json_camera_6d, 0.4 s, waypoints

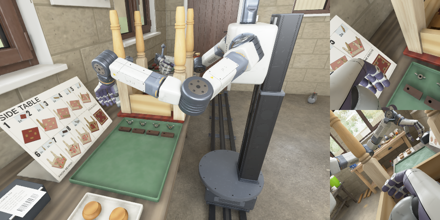R 54 -272 1127, 79 45 -43, -58 30 -76, 59, tips 15 10 124, 21 84 126, 4 84 125, -13 85 122, -27 87 109. L -220 -32 779, 21 83 52, 67 26 -69, 34, tips 15 -22 125, 21 -71 125, 4 -72 125, -13 -72 121, -28 -74 109. Base. Camera 1284, -3 -88 -47
{"right": {"position": [0.054, -0.272, 1.127], "rotation": [0.212, -0.844, -0.493, -0.581, 0.297, -0.758], "gripper": 0.059, "thumb": [0.015, 0.010, 0.124], "index": [0.021, 0.084, 0.126], "middle": [0.004, 0.084, 0.125], "ring": [-0.013, 0.085, 0.122], "little": [-0.027, 0.087, 0.109]}, "left": {"position": [-0.220, -0.032, 0.779], "rotation": [0.709, -0.492, 0.506, 0.674, 0.260, -0.691], "gripper": 0.034, "thumb": [0.015, -0.022, 0.125], "index": [0.021, -0.071, 0.125], "middle": [0.004, -0.072, 0.125], "ring": [-0.013, -0.072, 0.121], "little": [-0.028, -0.074, 0.109]}, "base": [0.000, 0.000, 0.000]}

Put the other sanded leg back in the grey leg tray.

{"right": {"position": [0.066, -0.287, 1.167], "rotation": [0.439, -0.716, -0.543, -0.582, 0.234, -0.779], "gripper": 0.060, "thumb": [0.015, 0.010, 0.124], "index": [0.021, 0.084, 0.126], "middle": [0.003, 0.085, 0.125], "ring": [-0.013, 0.085, 0.122], "little": [-0.027, 0.087, 0.109]}, "left": {"position": [-0.195, -0.028, 0.826], "rotation": [0.793, -0.530, 0.301, 0.573, 0.481, -0.663], "gripper": 0.060, "thumb": [0.015, -0.009, 0.124], "index": [0.021, -0.084, 0.125], "middle": [0.004, -0.084, 0.125], "ring": [-0.013, -0.085, 0.121], "little": [-0.028, -0.087, 0.109]}, "base": [0.000, 0.000, 0.000]}
